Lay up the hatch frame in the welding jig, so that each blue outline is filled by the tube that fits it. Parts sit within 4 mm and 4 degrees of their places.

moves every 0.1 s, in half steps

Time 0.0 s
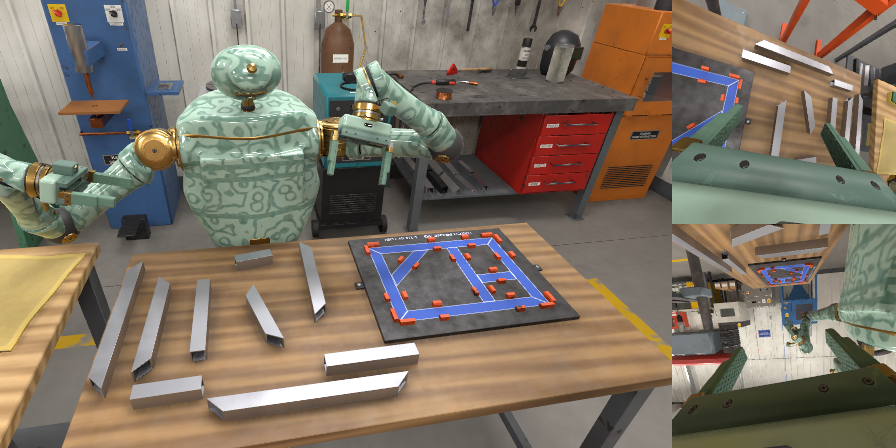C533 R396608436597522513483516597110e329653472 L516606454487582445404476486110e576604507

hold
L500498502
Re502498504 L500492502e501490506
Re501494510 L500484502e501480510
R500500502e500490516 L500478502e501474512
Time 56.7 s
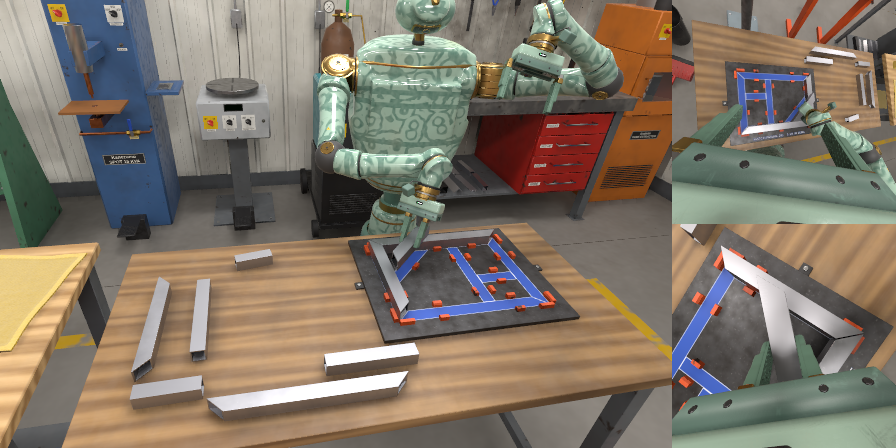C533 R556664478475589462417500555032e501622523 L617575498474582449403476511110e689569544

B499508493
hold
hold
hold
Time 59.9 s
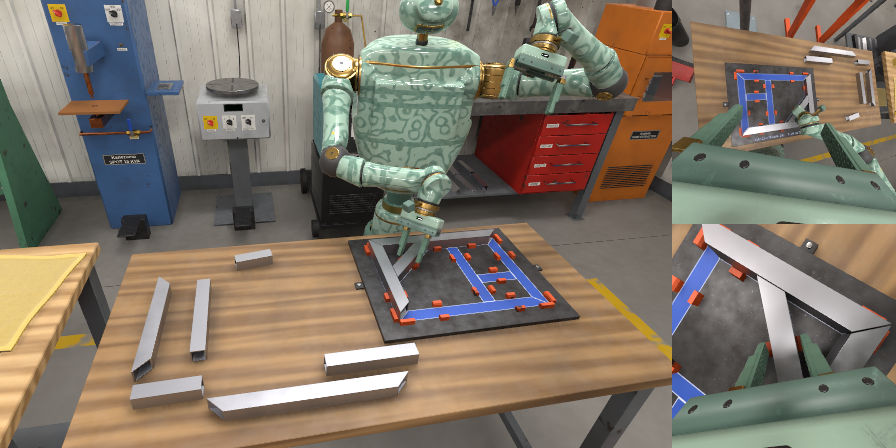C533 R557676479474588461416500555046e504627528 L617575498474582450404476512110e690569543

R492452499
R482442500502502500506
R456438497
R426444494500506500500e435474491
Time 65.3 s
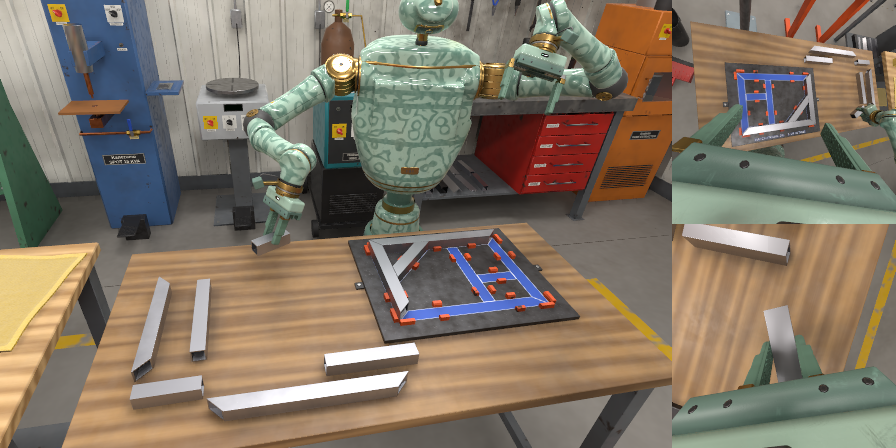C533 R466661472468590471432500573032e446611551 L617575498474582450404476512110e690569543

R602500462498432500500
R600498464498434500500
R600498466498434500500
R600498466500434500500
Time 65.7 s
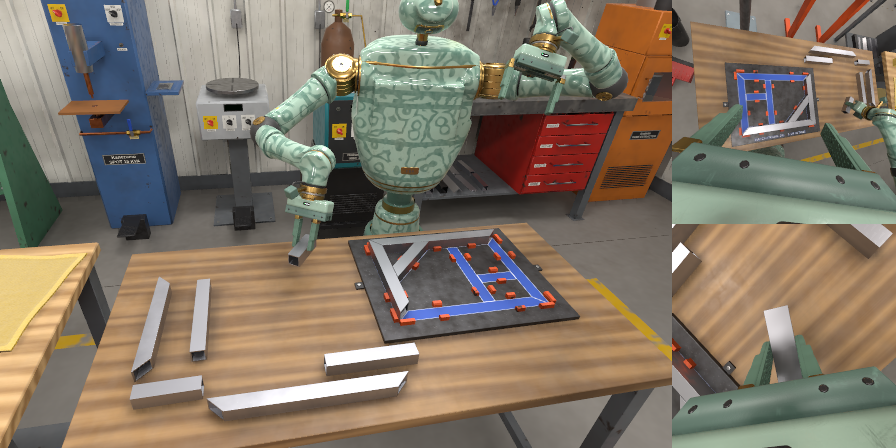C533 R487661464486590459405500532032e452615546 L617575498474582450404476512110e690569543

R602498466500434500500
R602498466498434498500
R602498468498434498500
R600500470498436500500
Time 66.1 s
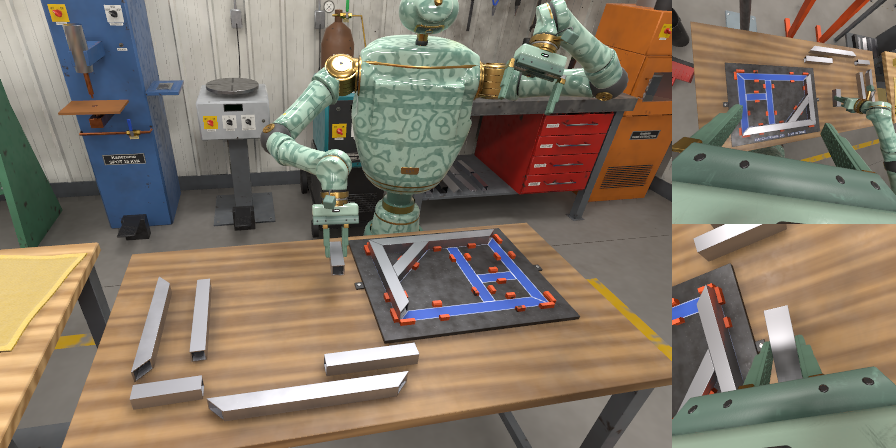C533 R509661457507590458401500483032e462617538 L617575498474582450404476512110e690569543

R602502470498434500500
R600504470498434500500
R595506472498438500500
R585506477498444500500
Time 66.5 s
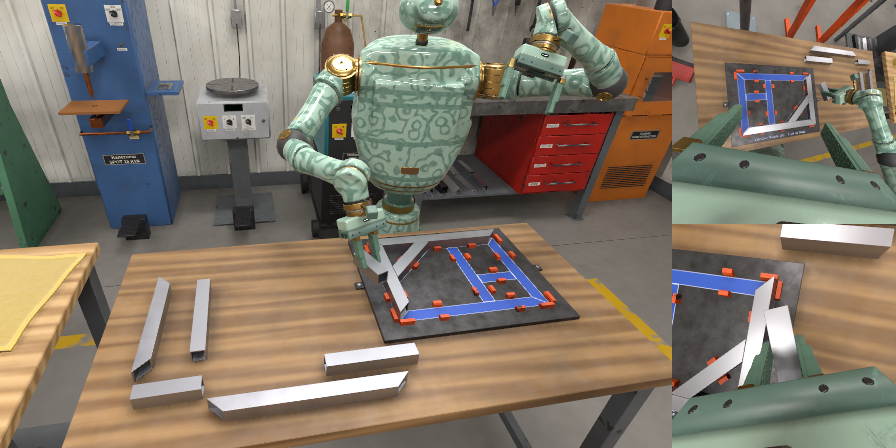C533 R530663451526590466420500440032e475617529 L617575498474582450404476512110e690569543

R570506481500454500500
R550506487500466500500
R529504493498480500500
R510502497498492500500
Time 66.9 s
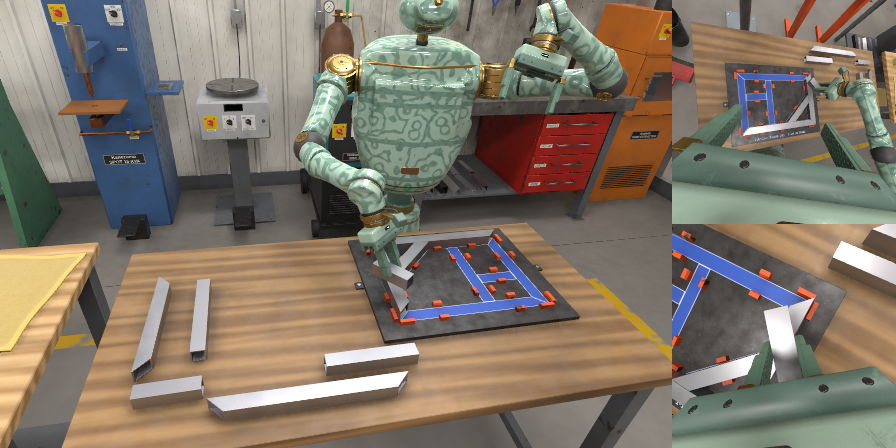C533 R542664447534590474439500421032e486616524 L617575498474582450404476512110e690569543

R502500500500498500500
hold
hold
B500499502
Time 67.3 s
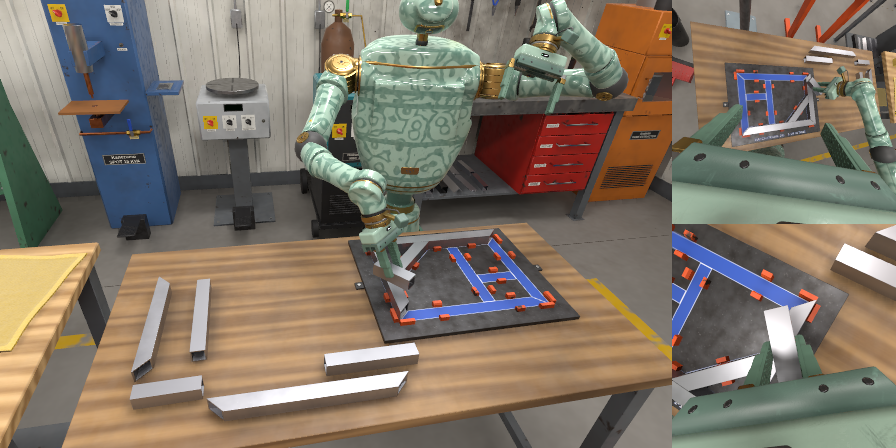C533 R542664447534590474440500420032e487616524 L617575498474582450404476512110e690569543

B499496510
B498491521
B498486533
B497482543
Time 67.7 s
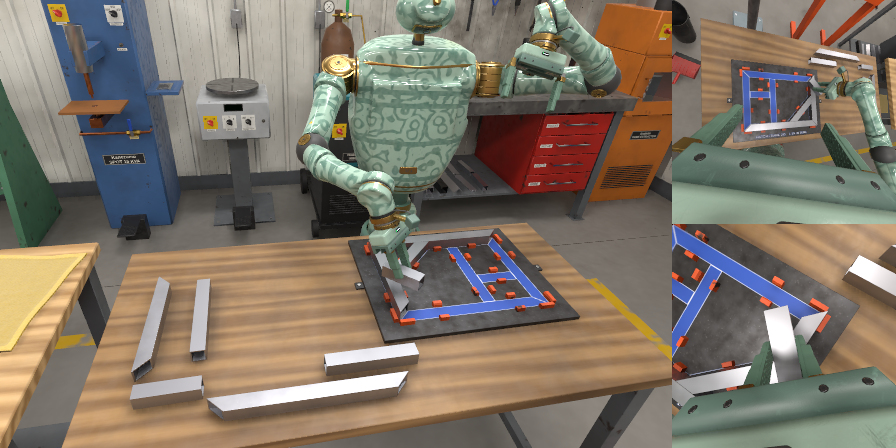C533 R549664447536590477446500416032e488616520 L621575503477582448403476505110e690569551

B496478552
B496475560
B496472567
B496469574
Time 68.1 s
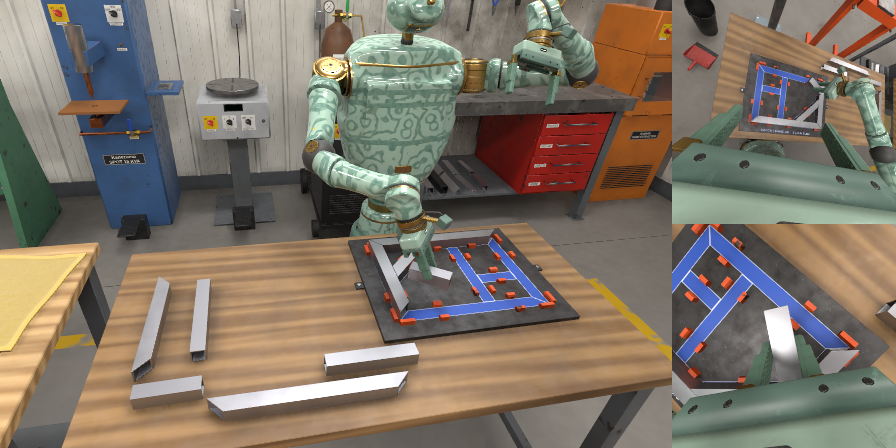C533 R567664448539591484462500408032e493616509 L627575516487582445404476487110e686569574

B496467578
B495467579
B495466580
B496466579
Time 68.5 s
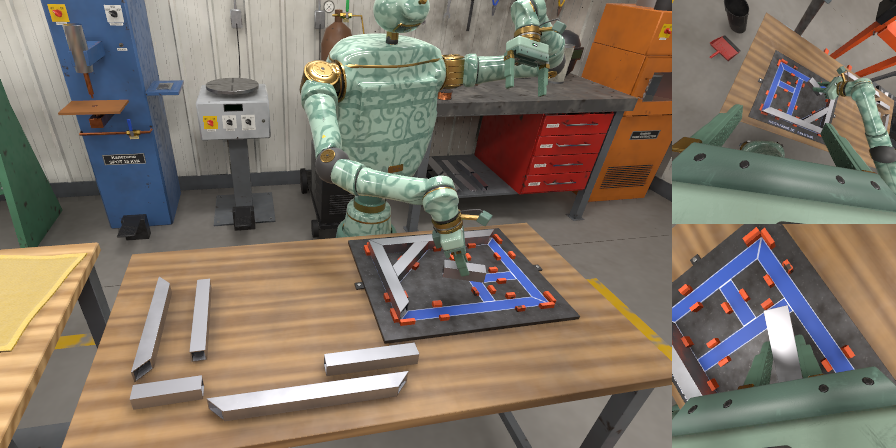C533 R589664454542591494485500401032e502616496 L631575534501582443410476464110e675569604

B496468577
B496470572
B496472566
B496475559
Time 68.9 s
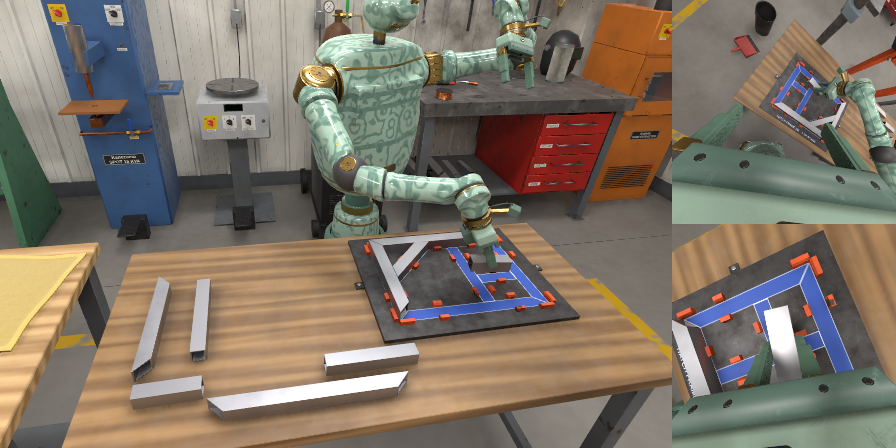C533 R607664463542591503506500400032e514616486 L632575550512582445419476446110e660569629

B496479551
B497483541
B498487531
B499491521
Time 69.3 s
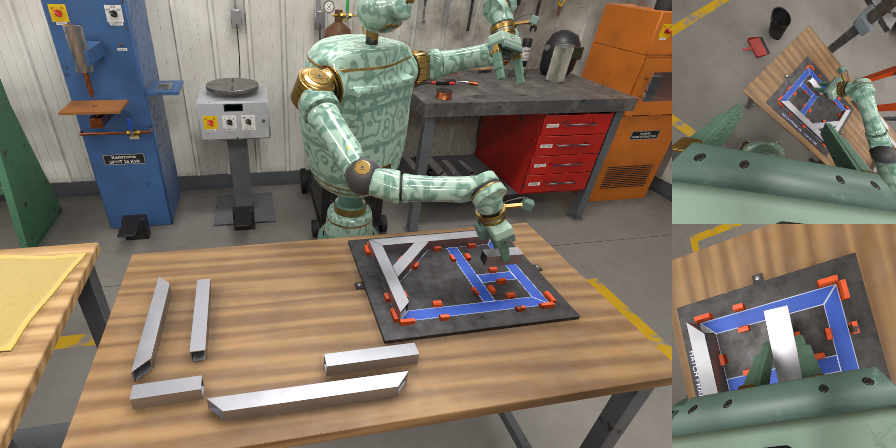C533 R616664469542590507517500401032e522616481 L630575559519582446426476438110e648569642

hold
hold
hold
hold
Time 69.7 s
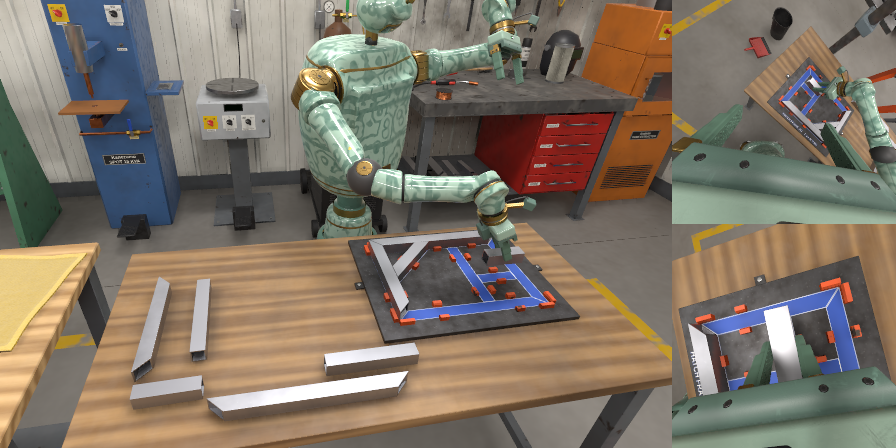C533 R617665470542591508518500402032e523616481 L630575559519582447426476437110e646569643

hold
hold
Re503514510
Re508528523
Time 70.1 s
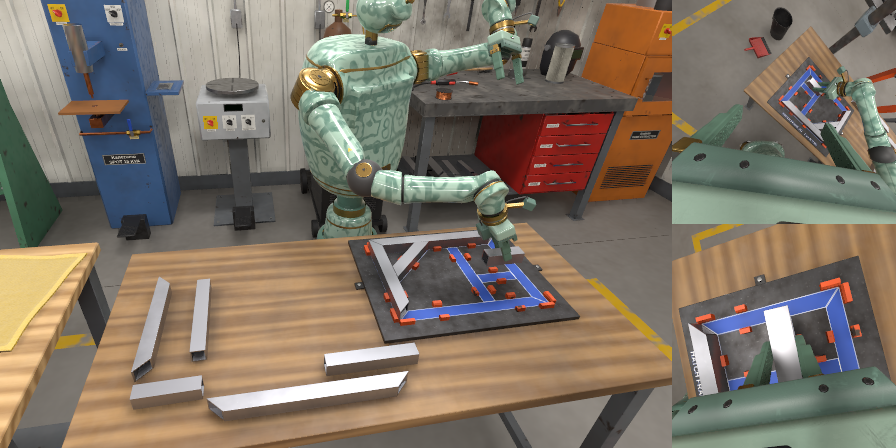C533 R617664469542590508518500402032e523617481 L630575559519582447426476437110e646569643

Re511534529
Re513534531
Re515534534
Re518530538
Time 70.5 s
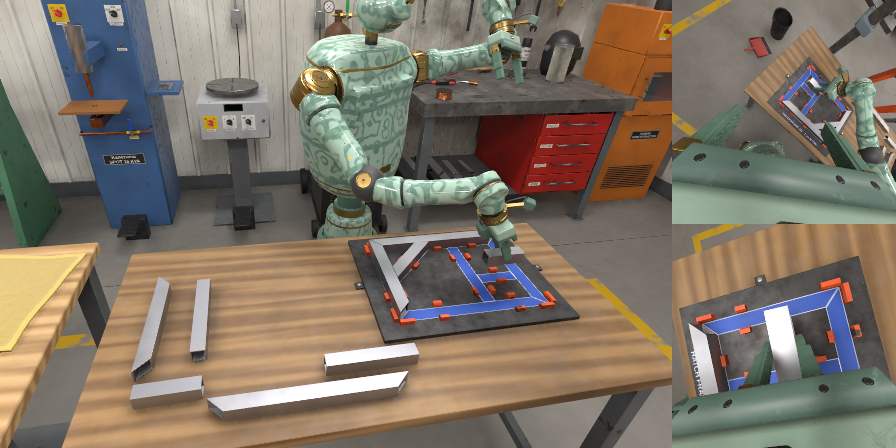C533 R617664470542590508518500402032e525624488 L630575559519582447426476437110e646569643

R500500502e518526536
Re512514523
hold
hold
hold
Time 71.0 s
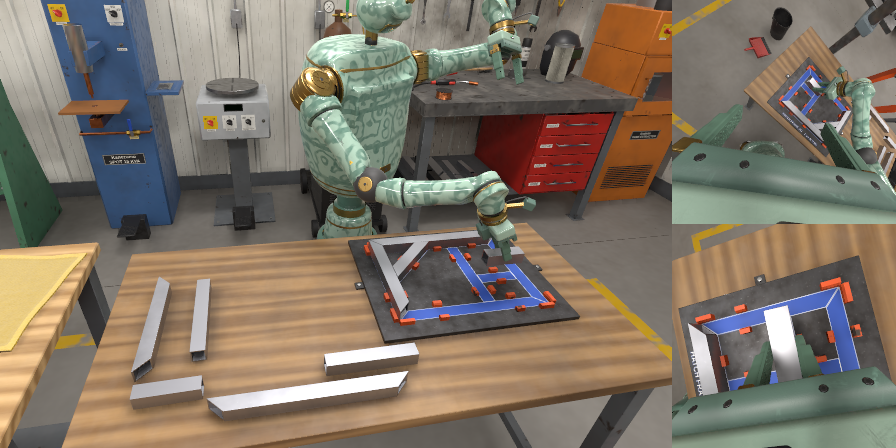C533 R617664470542590508517500402032e528628493 L630575559519582447426476437110e646569643

hold
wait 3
R498512498498496502500
R498524498496494502500
R500528500
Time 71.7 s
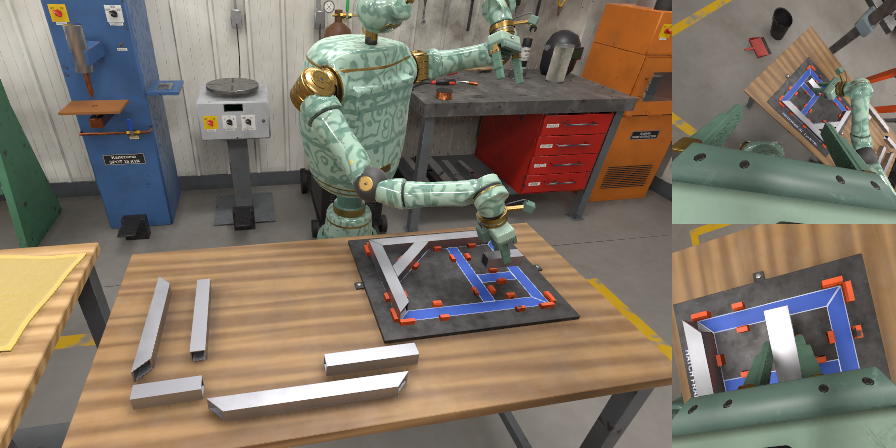C533 R617667469541591507520499402032e528628493 L630575559519582447426476437110e646569643

R500528500
R500524500
R498524500
R498520500
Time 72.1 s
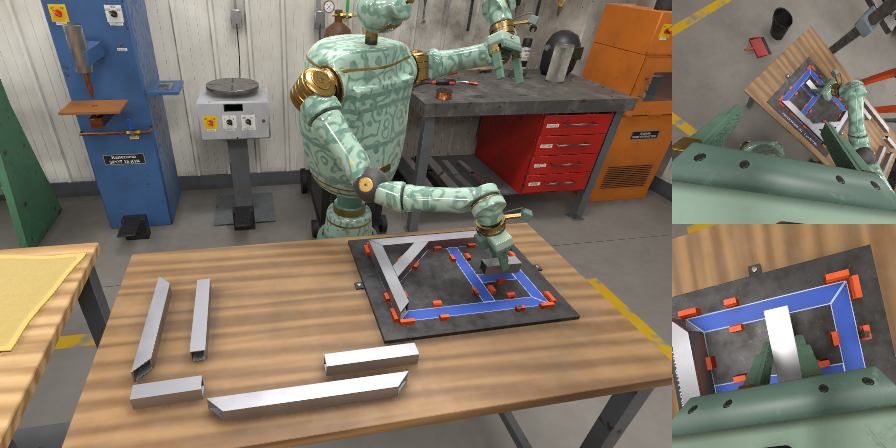C533 R617673469541591507520499402032e528629494 L630575559519582447426476437110e646569643

R498516500
R500512500
R500512500
R498510500
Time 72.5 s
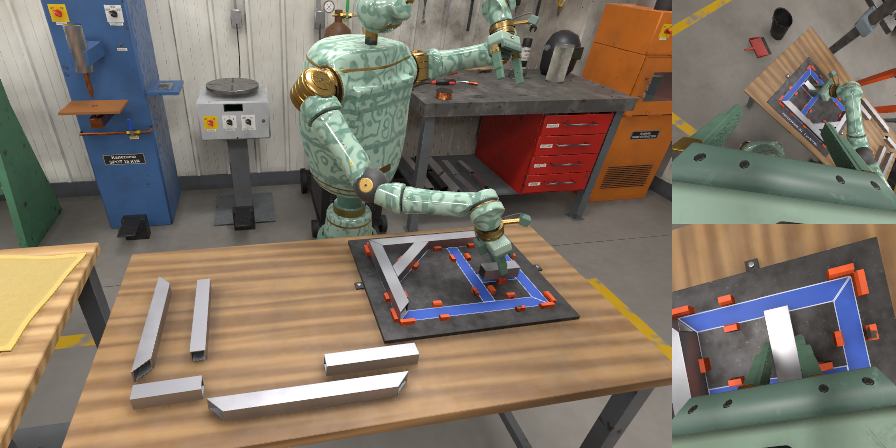C533 R617676469541591507520499402032e528629495 L630575559519582447426476437110e646569643

R496512500
R498510500
R500506500
hold
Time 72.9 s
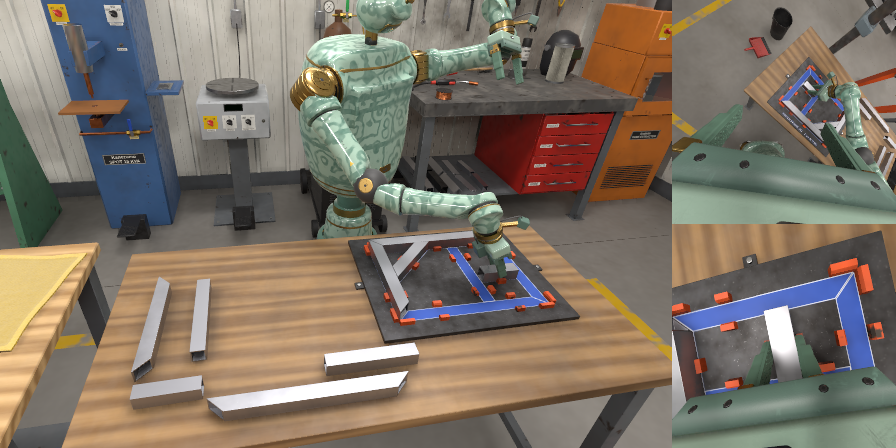C533 R617678469541591507520499402032e528630495 L630575559519582447426476437110e646569643

hold
hold
R500500500
hold
hold
hold
R500498500
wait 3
R500500500500500500514
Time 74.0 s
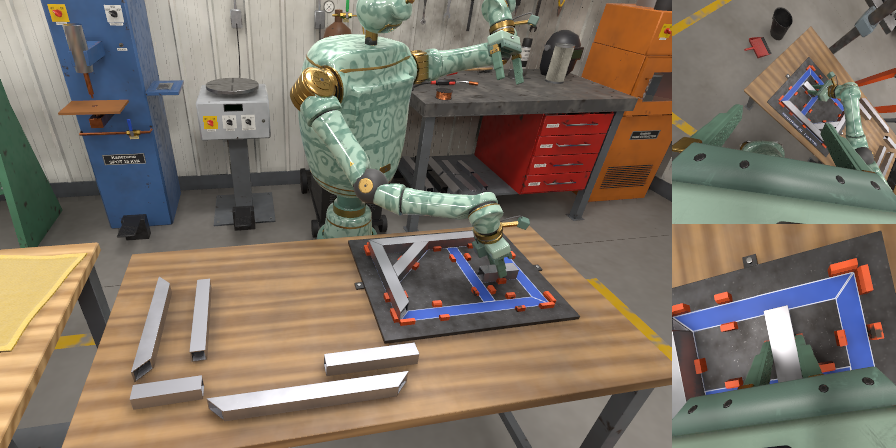C533 R617678469541591507520499402032e528630495 L630575559519582447426476437110e646569643

hold
R500500500
R500500500
R500498500
R498486500
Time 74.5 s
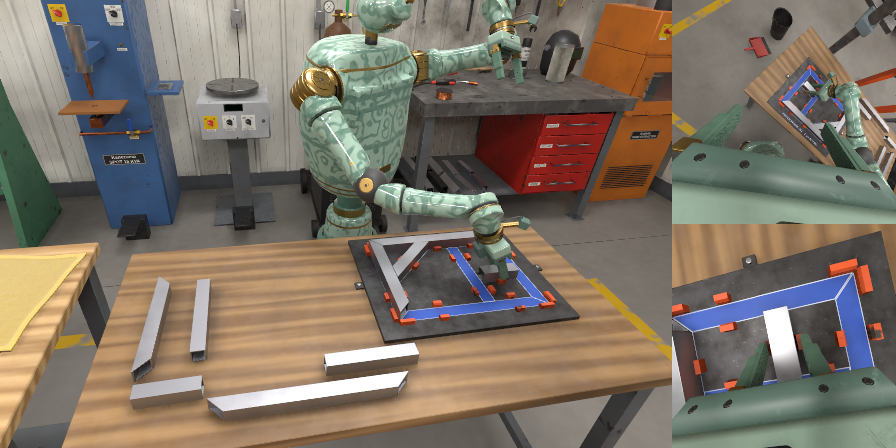C533 R617678469541591507520499402046e528629495 L630575559519582447426476437110e646569643

R498470502
R492450499
R480438498500502500506
R452438493500504500500
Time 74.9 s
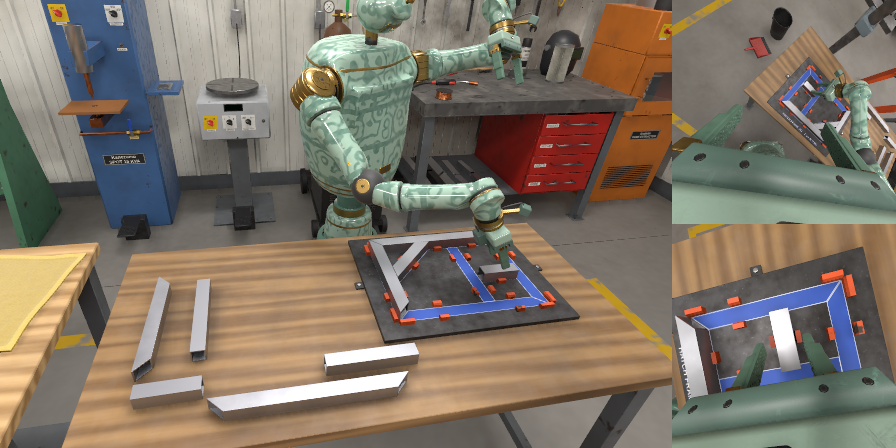C533 R614667469541591507519499402052e526629493 L630575559519582447426476437110e646569643

R423448488500508500500
R395464481502512500500
R376482477502514502500
R366496476502516502500
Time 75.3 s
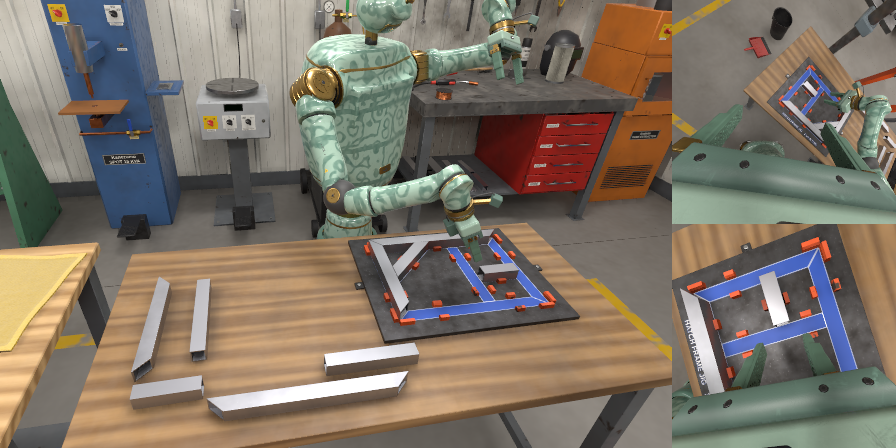C533 R591661464542591503509498400052e508635488 L630575559519582447426476437110e646569643

R364500476502518500500e376524491
R366500476502520500500e375514499
R364500476500522500500e373504503
R362500476500524502500e370494509
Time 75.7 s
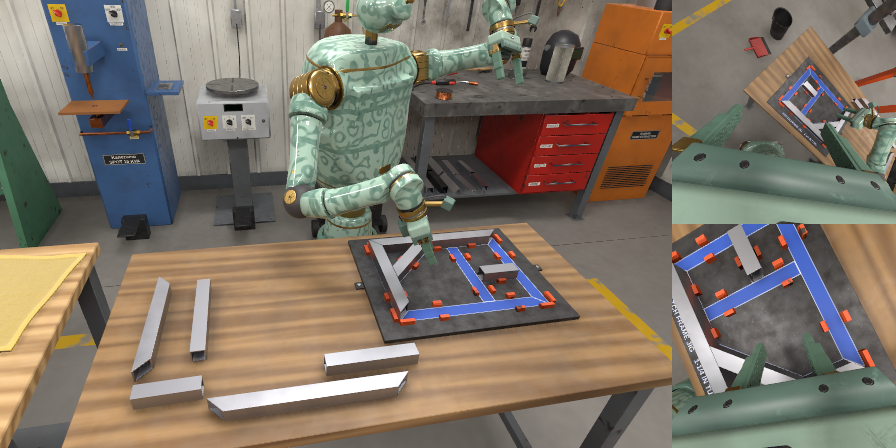C533 R563661459543590496494499400052e482639488 L630575559519582447426476437110e646569643

R362502476502526502500e374486517
R364500474502526500500e377480527
R366500474502528500500e383478538
R362500472500530500500e393478547
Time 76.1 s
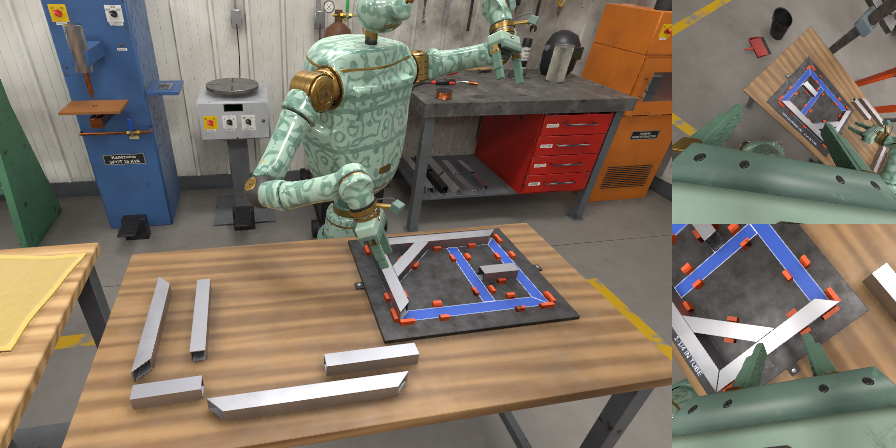C533 R534660454541590488474500404052e456635494 L630575559519582446426476437110e646569643

R364500472500530500500e407484559
R364500474500532500500e425490567
R362500472500536502500e436496572
R362500472500536502500e451500569
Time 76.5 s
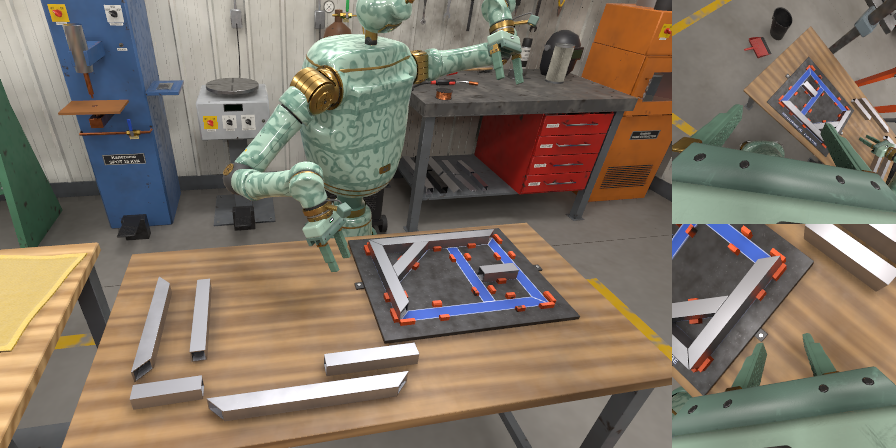C533 R505660448537590479452499412052e439633507 L630575559519582447426476437110e646569643

R360502472500538500500e463502567
R358502471500540500500e471502563
R360502472500540502500e478502554
R360502473500542502500e483500545
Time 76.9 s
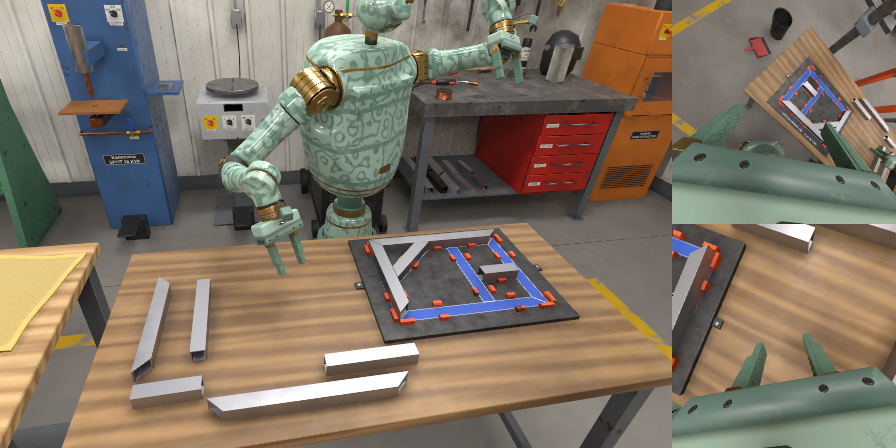C533 R476660442530590469429500429052e432634520 L630575559519582447426476437110e646569643

R358504473500544500500e488500537
R356506471500546500500e493502527
R358508473500548502500e496502516
R364508476500548502500e497500508
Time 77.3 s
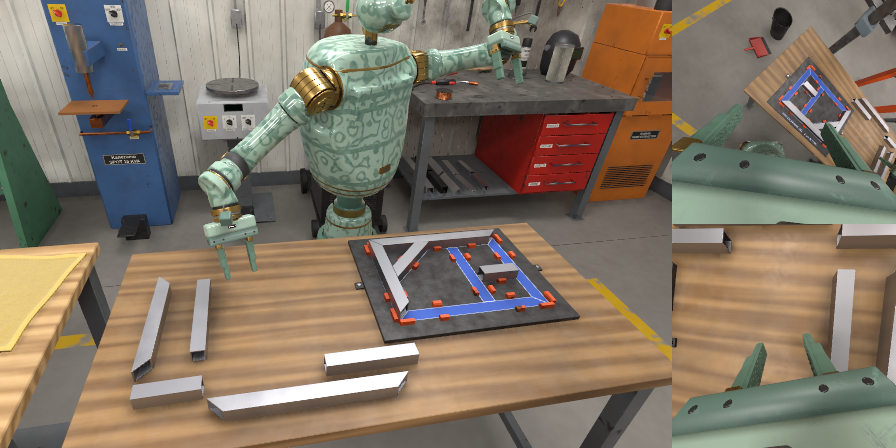C533 R447661437519590461410500456052e430634526 L630575559519582447426476437110e646569643

R377508479500544500500
R401508484500534500500
R429508489500526502500
R457506492500516502500
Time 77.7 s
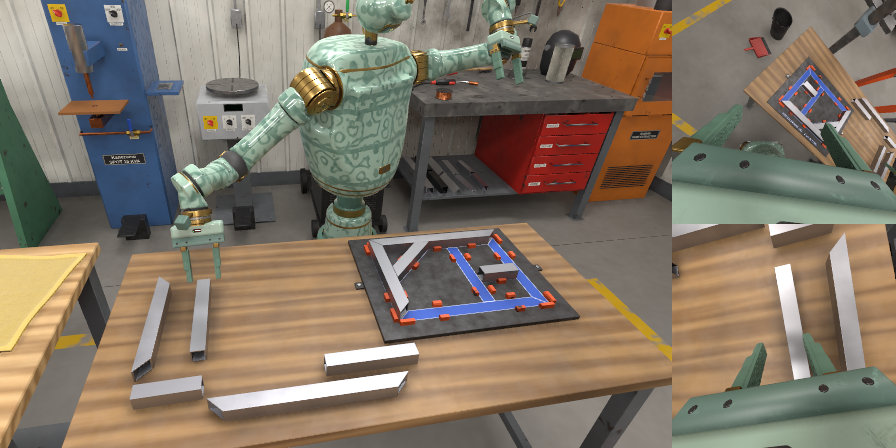C533 R429663434510590458403500477052e430633526 L630575559519582447426476437110e646569643

R478504496498508502500
hold
R498502502500502500500
R500500500
hold
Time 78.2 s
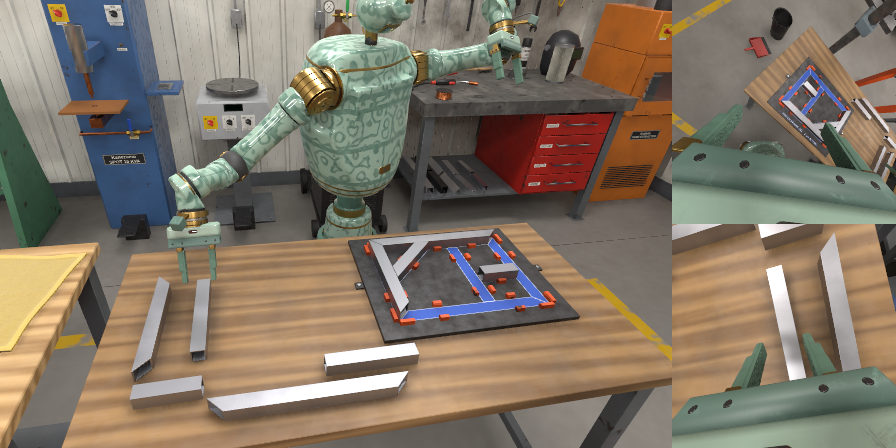C533 R427663433509590457402500480052e430633526 L630575559519582447426476437110e646569643

hold
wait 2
R498508498
R497520494
R497542486500498500500
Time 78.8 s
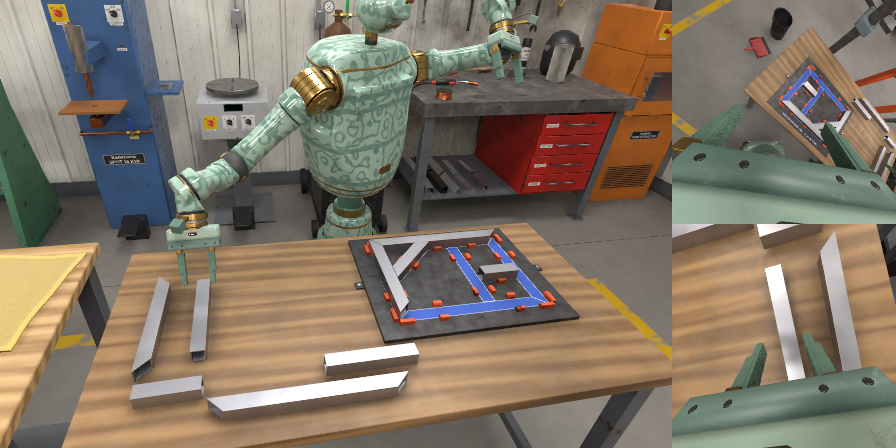C533 R427665433509590457402500480052e431634525 L630575559519582447426476437110e646569643

R498562480
R500570476
R502566476
R502546482
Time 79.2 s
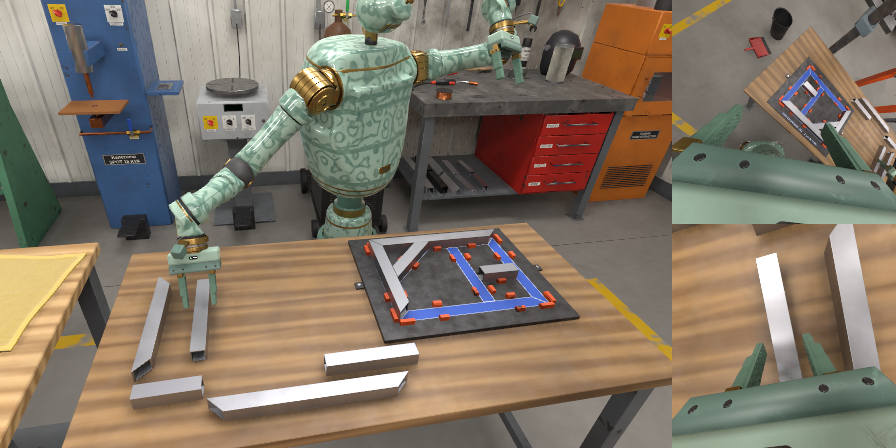C533 R427679428510590458402500479052e435637521 L630575559519582447426476437110e646569643

R501526490e517510492
R500512498
hold
R500500500
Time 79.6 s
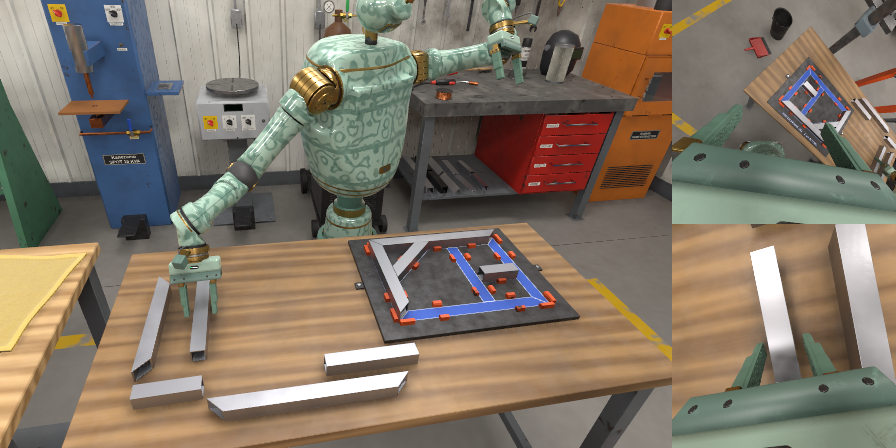C533 R427683427509590458402500479052e437638520 L630575559519582447426476437110e646569643

R500498500500500500460
R500498500500500500460
R500500500500500500465
hold
hold
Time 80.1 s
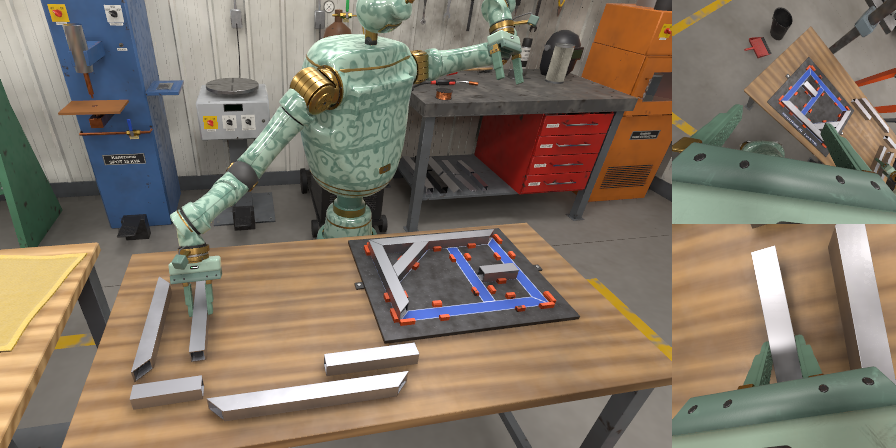C533 R427683427509590458402500479032e437638520 L630575559519582447426476437110e646569643

hold
hold
hold
R502502500
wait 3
R500486500
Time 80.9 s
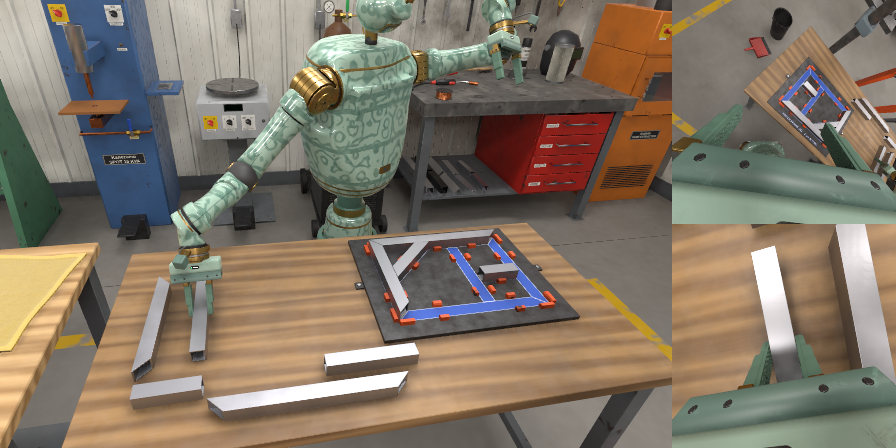C533 R427683427509590458402500479032e437638520 L630575559519582447426476437110e646569643

R502466500
R502440498
R504426500
R521422496
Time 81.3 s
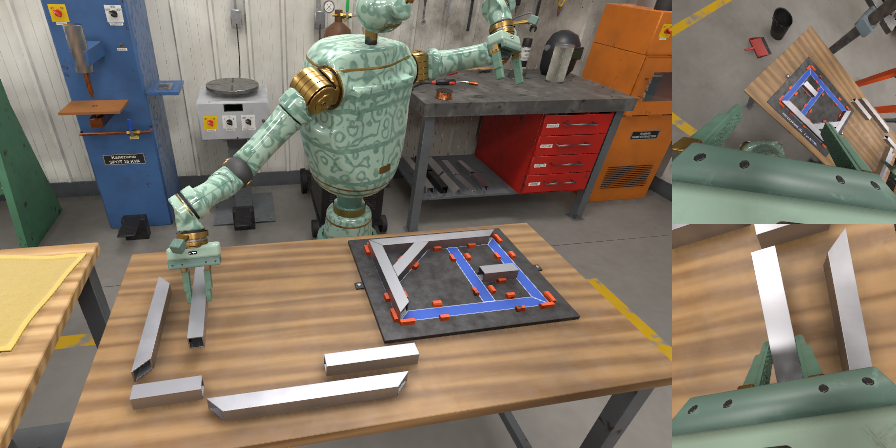C533 R428671426509590458402500479032e434635520 L630575559519582447426476437110e646569643

R543432492
R578454488e504496482
R606478485e516506478
R626490485e521508472
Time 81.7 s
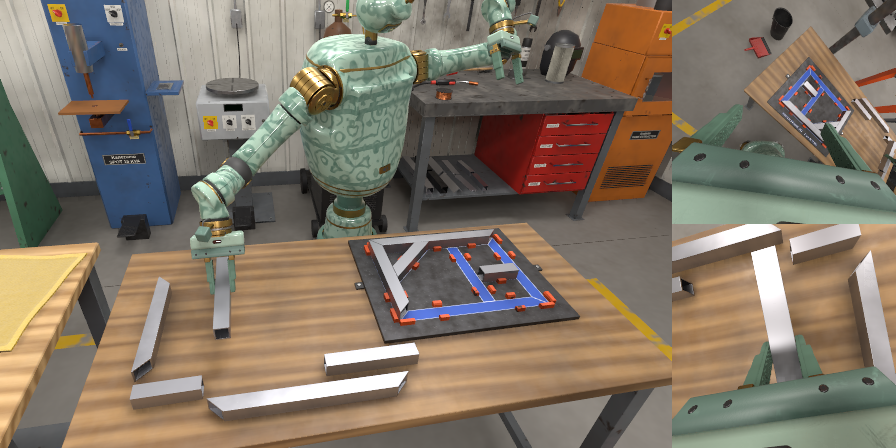C533 R446663423508590458402499479032e434634516 L630575559519582447426476437110e646569643

R634496490e523508468
R637498496500500498500e526508466
R637498500e530506461
R638498506e536504460
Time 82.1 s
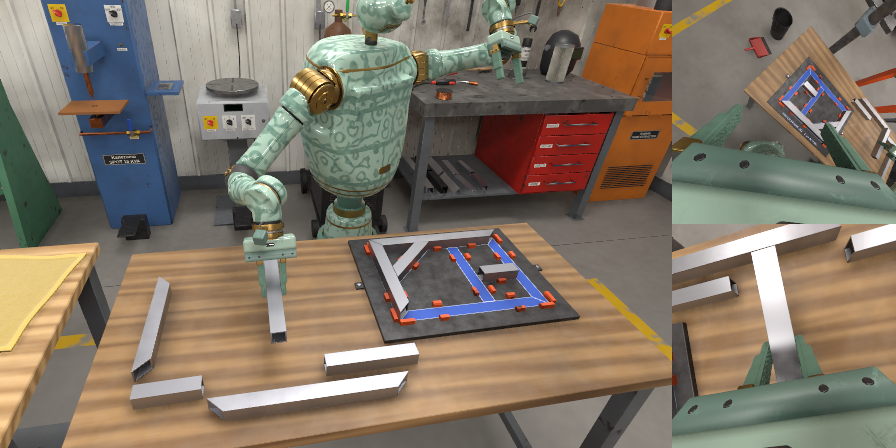C533 R475663422508590457402499480032e439635509 L630575559519582447426476437110e646569643

R637498512e543506456
R637498516e551508455
R636498522500500500500e561512456
R636498526e571514459
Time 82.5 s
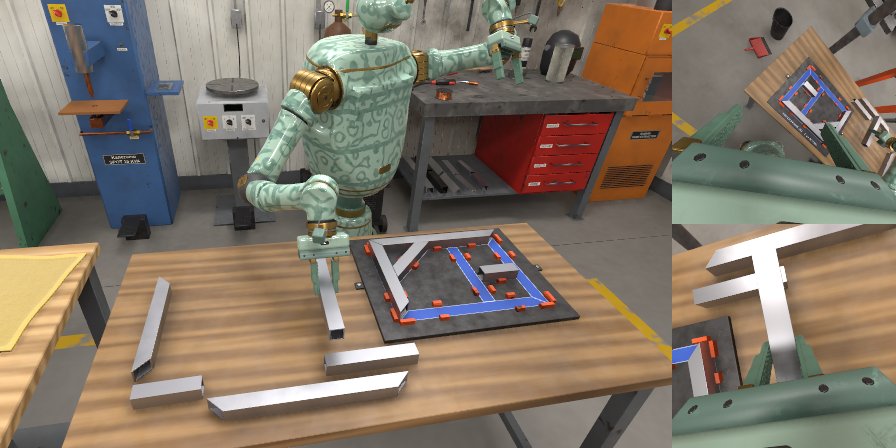C533 R504663426508590457402499480032e450637499 L630575559519582447426476437110e646569643

R635498532500500498500e582520466
R631498536e591524477
R631498540
R630498546
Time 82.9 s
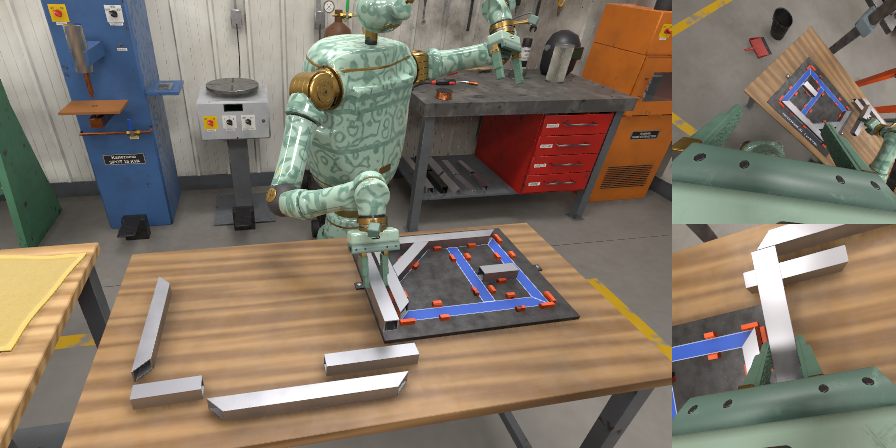C533 R533663433508590457402500480032e469641494 L630575559519582447426476437110e646569643

R627498551
R625500555
R625500559500500500500
R622500565
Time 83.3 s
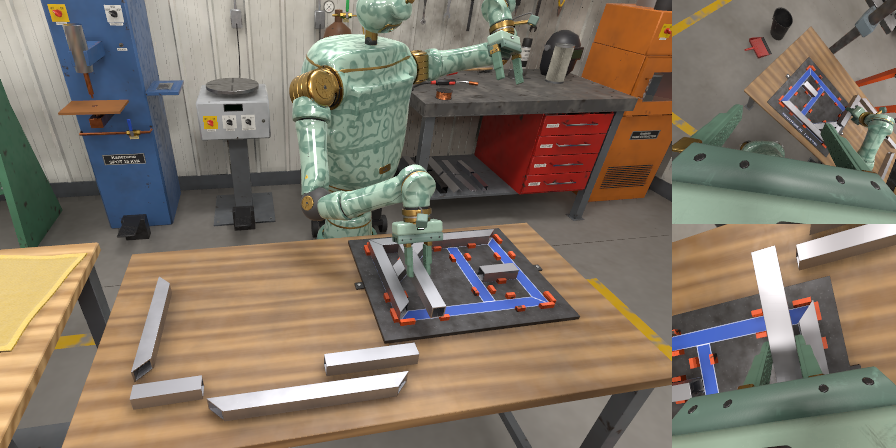C533 R560663445508590457402499481032e493645495 L630575559519582447426476437110e646569643

R617500570
R613502574500500498500
R611504578e587490533
R603506577e577486530
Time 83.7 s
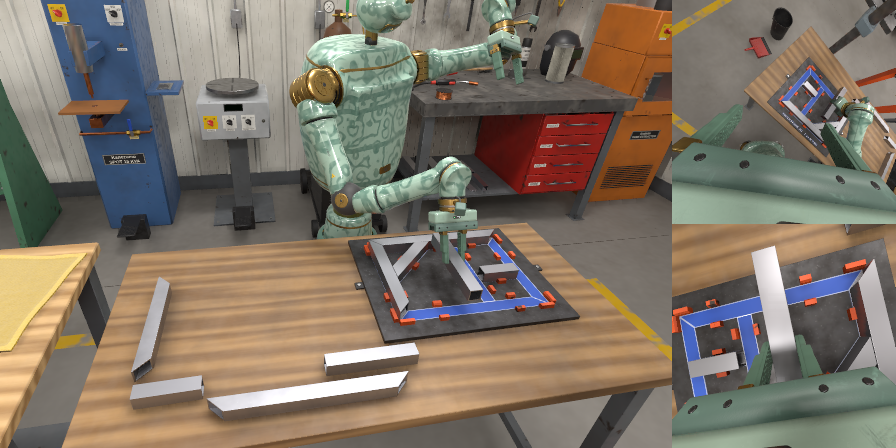C533 R584664461508590456402499481032e513644502 L630575559519582447426476437110e646569643

R591508574e569484531
R570508560e553486528
R552506546e538488520
R527504527
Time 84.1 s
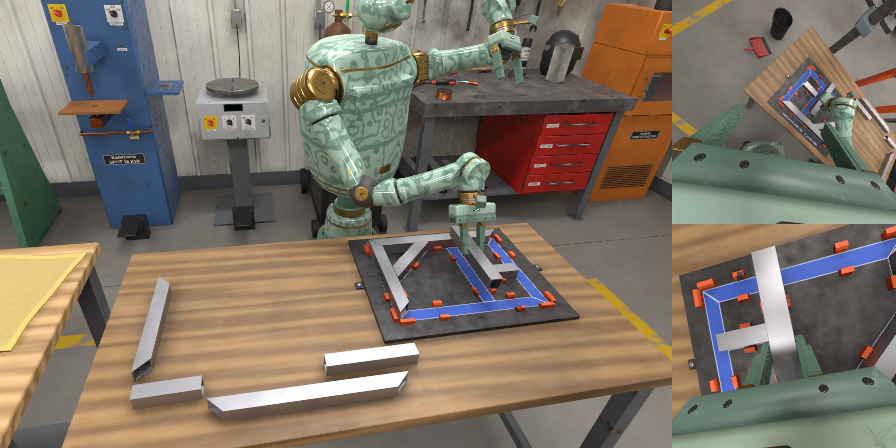C533 R598665473508589456402500481032e525641508 L630575559519582447426476437110e646569643

R513502513500500500500
hold
R500498502
hold
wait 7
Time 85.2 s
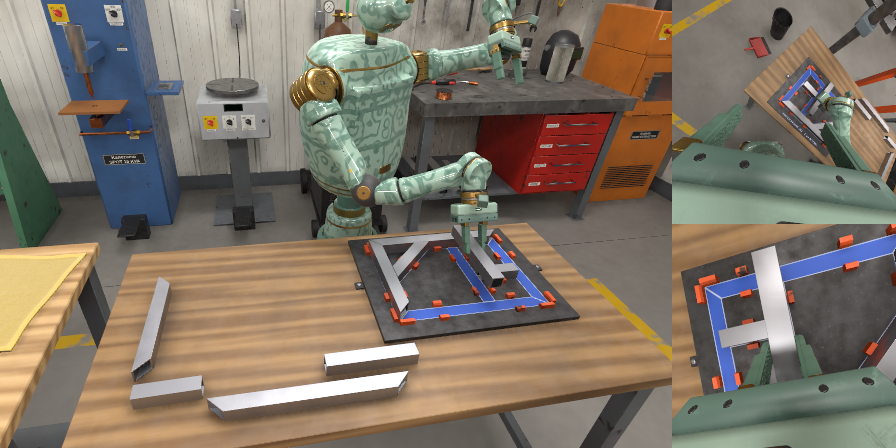C533 R599666473508590456402500481032e527641509 L630575559519582447426476437110e646569643

hold
R494506503498500500500
R489518505496500500500
R492524503
R496524502
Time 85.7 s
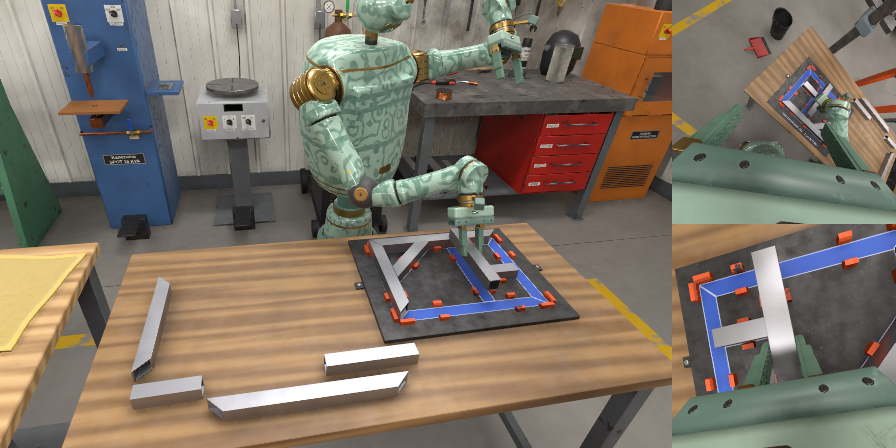C533 R598669474508589455402500481032e524642509 L630575559519582447426476437110e646569643

R500524502
R502524504
R501520506
R501514506
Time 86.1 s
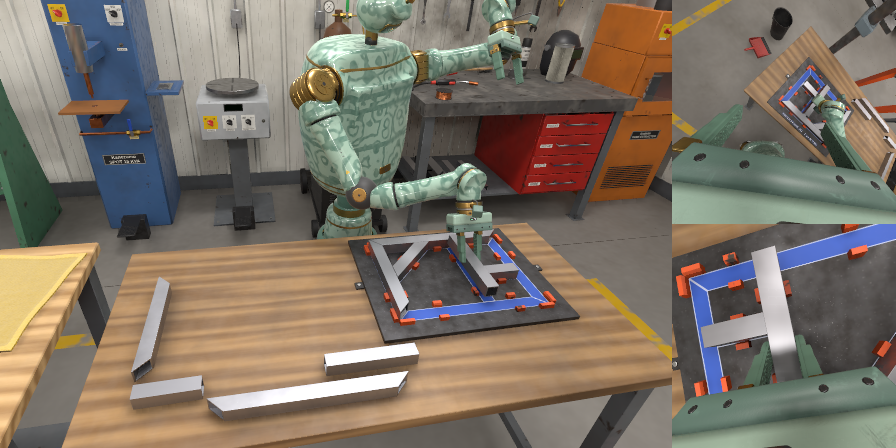C533 R598674475508589455402499481032e523643509 L630575559519582447426476437110e646569643

R502512504
R500512502
R500510500
R498508500
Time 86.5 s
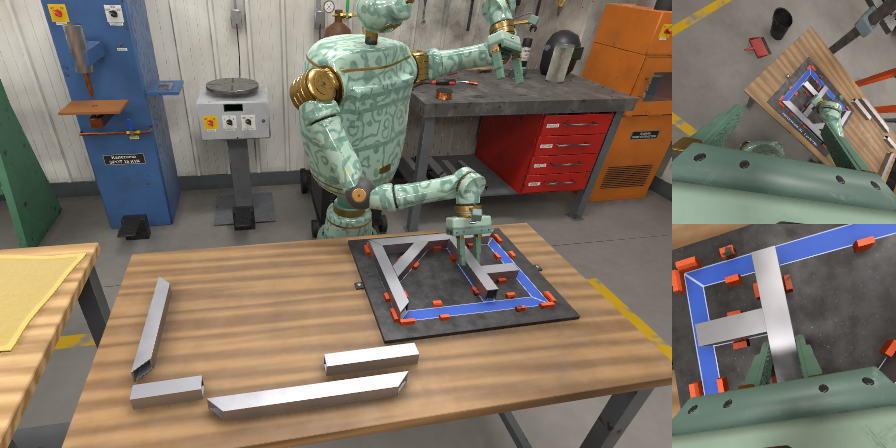C533 R598677475508589455402499481032e523643509 L630575559519582447426476437110e646569643

R498506500
R498504500
R498502500
hold
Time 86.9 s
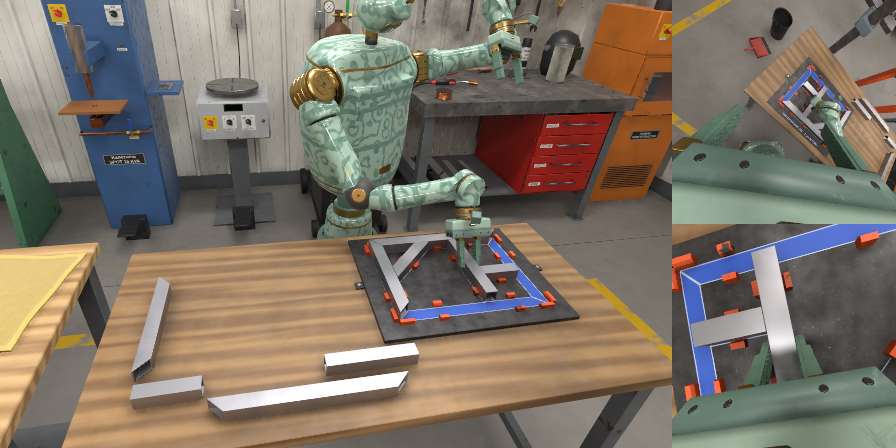C533 R598679475509589455402500481032e523643509 L630575559519582447426476437110e646569643

hold
R498500500500500500514
hold
hold
